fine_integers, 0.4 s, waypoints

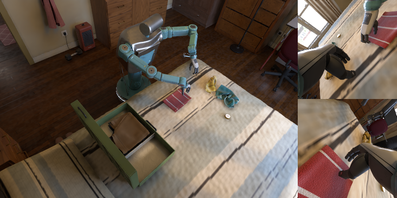R 662 91 37, 17 -7 -98, -2 100 -7, 47, tips 15 16 125, 21 78 125, 4 78 125. L 566 267 146, -4 0 -100, -99 14 4, 40, tips 15 -20 124, 21 -74 125, 4 -74 125. Base. Camera 1235 -1018 1409, -42 45 -79, 66 75 7
66227,9051,3720,-333,29711,-1014,4677,1452,1585,12472,2103,7760,12521,432,7765,12529,56645,26701,14636,20380,-23560,-444,3966,1515,-1956,12425,2098,-7442,12514,435,-7401,12515,0,0,0

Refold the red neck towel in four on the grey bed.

66270,9263,2018,-332,29587,-994,4673,1466,1560,12473,2100,7770,12520,436,7771,12525,56650,26708,14627,20382,-23557,-444,4004,1507,-1967,12426,2095,-7448,12511,438,-7408,12511,-5,2,0
